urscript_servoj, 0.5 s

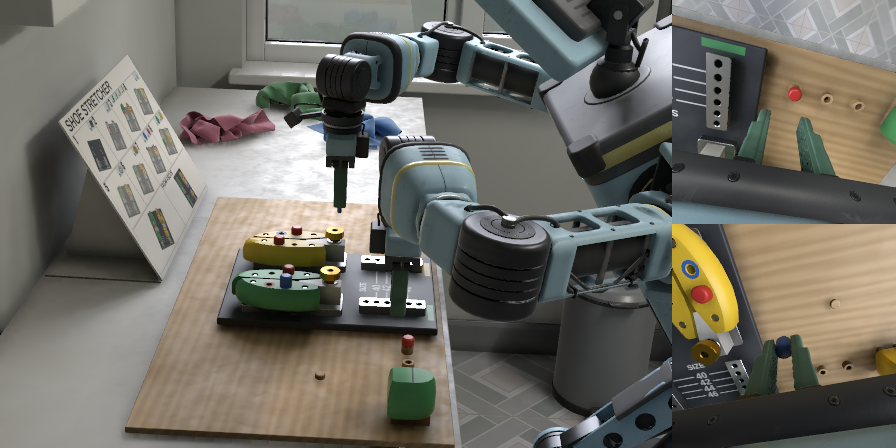R joints 132 36 -93 98 98 -92 61, 532 -168 106, -1 0 -100, 1 -100 0, 16. L joints 129 43 -90 121 -85 91 -102, 436 161 85, 1 0 -100, 0 100 0, 30. Torso joints 324. Base. Camera 485 1466 757, 3 -92 -39, -100 -5 3
servoj([2.3033, 0.6300, -1.6230, 1.7034, 1.7148, -1.6001, 1.0665]) # right
rq_move(218) # right
servoj([2.2464, 0.7433, -1.5756, 2.1082, -1.4800, 1.5860, -1.7732]) # left
rq_move(185) # left
set_torso([0.324])
set_base([0.000, 0.000, 0.0000])

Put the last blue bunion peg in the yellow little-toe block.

servoj([2.2759, 0.2868, -1.6144, 1.1794, 1.6944, -1.6141, 0.8872]) # right
rq_move(255) # right
servoj([2.2159, 0.7912, -1.6159, 2.1813, -1.5245, 1.5484, -1.7500]) # left
set_torso([0.325])
